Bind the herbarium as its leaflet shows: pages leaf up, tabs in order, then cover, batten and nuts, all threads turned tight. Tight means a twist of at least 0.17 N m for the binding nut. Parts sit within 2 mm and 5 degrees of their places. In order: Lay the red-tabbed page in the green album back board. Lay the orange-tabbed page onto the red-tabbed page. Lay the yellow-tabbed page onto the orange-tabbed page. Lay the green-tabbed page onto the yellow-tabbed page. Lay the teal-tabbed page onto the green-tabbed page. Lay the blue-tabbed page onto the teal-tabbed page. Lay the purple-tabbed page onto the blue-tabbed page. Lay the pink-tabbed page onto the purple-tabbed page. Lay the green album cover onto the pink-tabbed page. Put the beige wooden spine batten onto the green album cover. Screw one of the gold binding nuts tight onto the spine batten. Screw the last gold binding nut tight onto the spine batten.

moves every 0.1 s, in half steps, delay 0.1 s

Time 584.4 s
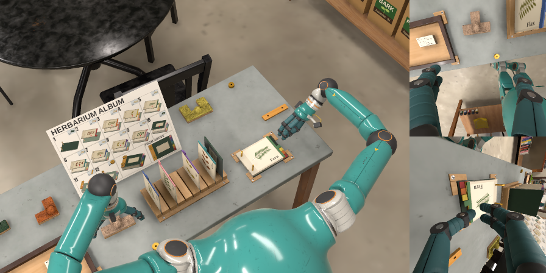C557 R559888502439569462442428463007t500488645i512512646m488512647e628840458 L419847396500600500595500532126t500575645i512426647m488426647e401795324

R437424476517500470500i500501500
R423436472516500472500
R416446469516500474500
R410456466516500476500
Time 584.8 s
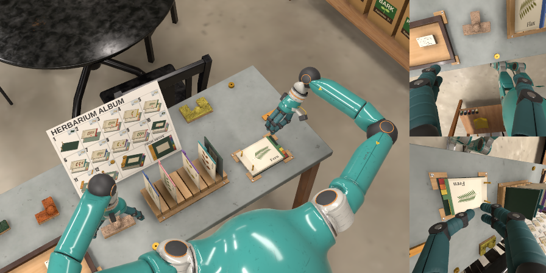C557 R545871497455585472428447455010t500486645i512513646m488513647e625830462 L419847396500600500595500532126t500575645i512426647m488426647e401795324

R408458465516500476500
R408460465516500476500
R408460465516500476500
R409460463514500476500e392458532
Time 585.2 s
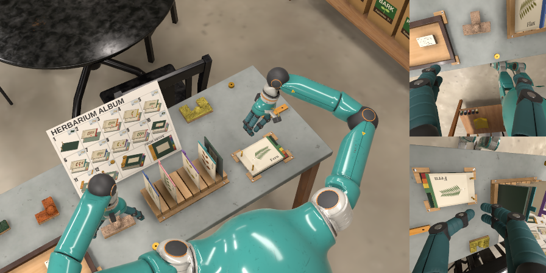C557 R526862489472594483420467450010t500486645i512513646m488514647e608824471 L419847396500600500595500532126t500575645i512426647m488426647e401795324

R407462463514500478500e385454523
R407468463516500478500
R407482461513500480500
R407496459511500483500e388458491
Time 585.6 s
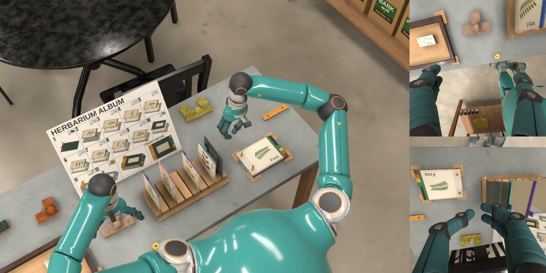C557 R505854481489599493416487447010t500486645i512513646m488514647e583815476 L419847396500600500595500532126t500575645i512426647m488426647e401795324

R417506463508500489500e405466485
R434514469505500493500e425486486
R462524482503500496500
R485524494
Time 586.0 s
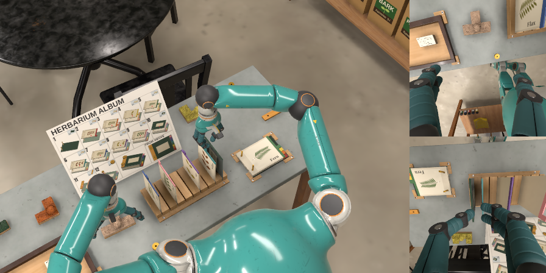C557 R487855473500600499415499447010t500486645i512513646m488514647e561809473 L419847396500600500595500532126t500575645i512426647m488426647e401795324

R498518500
R500506500
hold
hold
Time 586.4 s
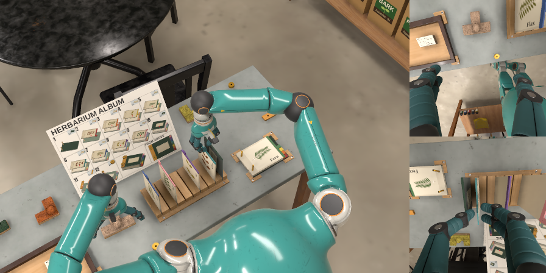C557 R485858473500600500415500447010t500486645i512513646m488514647e559810473 L419847396500600500595500532126t500575645i512426647m488426647e401795324

hold
R500514500
R500528500
R502536502502500498500
R502536502
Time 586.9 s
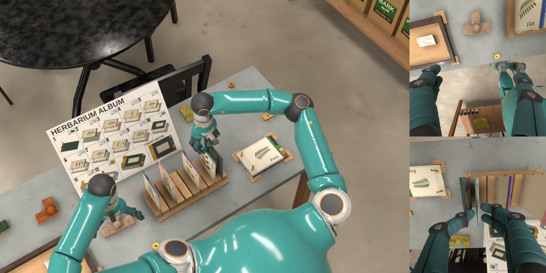C557 R485861473500600500415500447010t500486645i512513646m488514647e559812474 L419847396500600500595500532126t500575645i512426647m488426647e401795324

R500530500500500500500
R500522500
R500512500
hold
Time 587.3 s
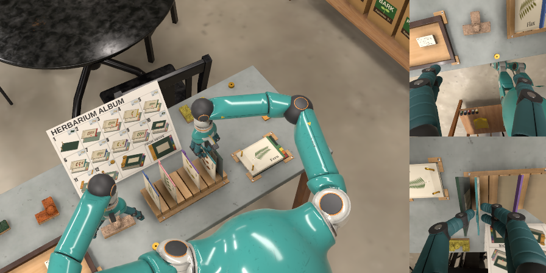C557 R486868473500600500415501447010t500486645i512513646m488514647e559815474 L419847396500600500595500532126t500575645i512426647m488426647e401795324

hold
Rt500504500i500496500m500495500
hold
Ri500496500m500495500
Rt500504500i500496500m500495500
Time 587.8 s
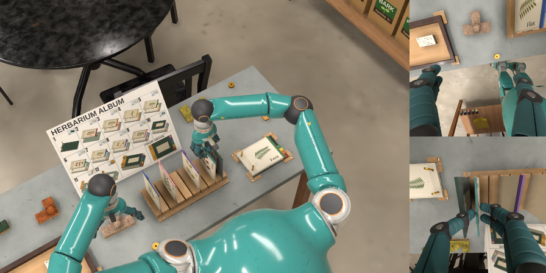C557 R486868473500600500415500447005t500488645i512511646m488511647e559815474 L419847396500600500595500532126t500575645i512426647m488426647e401795324

Ri500496500m500495500
Rt500499500i500496500m500499499
Rt500503498i500498499m500496498
R500500500t500512494i500493496m500491495
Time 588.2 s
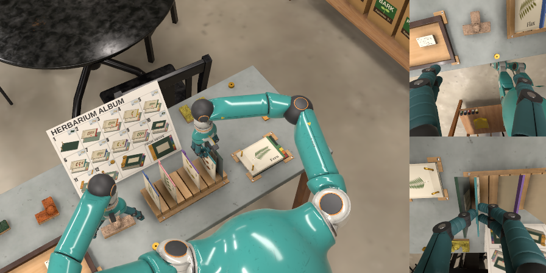C557 R486868473500600500415500447001t500489646i512507647m488508647e559815474 L419847396500600500595500532126t500575645i512426647m488426647e401795324

Rt500519490i500487493m500486493
Rt500520490i500486493m500484493
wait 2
R500482500i500486493
R500462500
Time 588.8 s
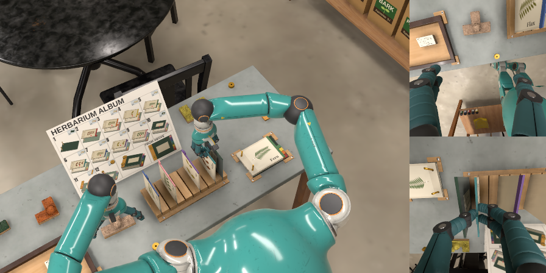C557 R486868473500600500415500447000t500492644i512507646m488506646e559815474 L419847396500600500595500532126t500575645i512426647m488426647e401795324

R502444500500500502500
R504432503498500502500
R505414505495500505500
R509404505493500509500e520440487
